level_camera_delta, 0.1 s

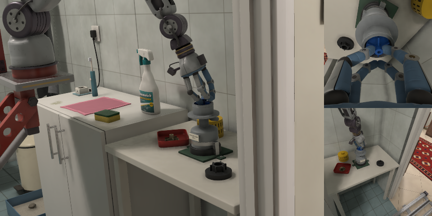R 116 336 1400, 35 93 -13, 49 -7 87, 10, tips 18 -11 145, 18 15 145, -18 4 146, -18 -7 146. Base. Camera 525, -2 25 97, 100 8 0

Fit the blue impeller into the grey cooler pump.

R501516499500500500490t500517492i500473487m500473483r500526484 B500500500
